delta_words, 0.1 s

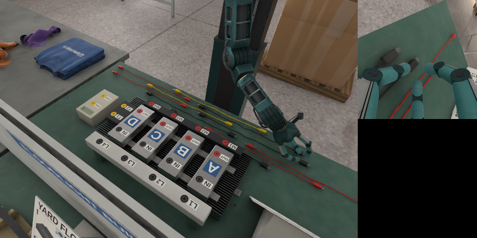R 490 719 481, 64 64 -42, -21 -39 -90, 27, tips 0 -22 153, 19 11 152, -19 11 152. Base. Camera 769, 2 74 67, 100 -3 0

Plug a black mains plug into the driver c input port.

R right 6 down 5 near 1 ccw 1 open 1t500499500i500500500m500500500 B500500500
